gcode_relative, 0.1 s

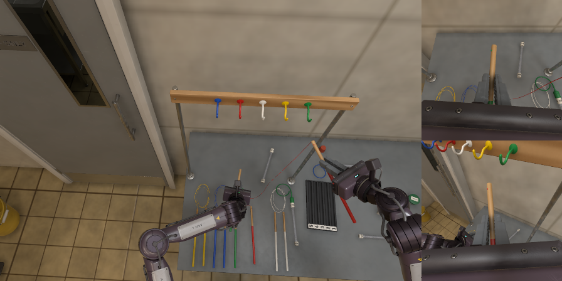R 539 -235 727, 75 44 -50, 50 -87 -2, 9. L 636 -20 262, 74 -17 -66, -22 -98 0, 9. Base. Camera 215 118 1533, 45 -2 -89, -3 -100 0

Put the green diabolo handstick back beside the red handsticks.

T1 G91 G1 X-1.5 Y0.5 Z11.3 A0.3 B-0.9 C0.4 S0.1
T2 G91 G1 X0.0 Y0.0 Z0.0 A0.0 B0.0 C0.0 S0.0
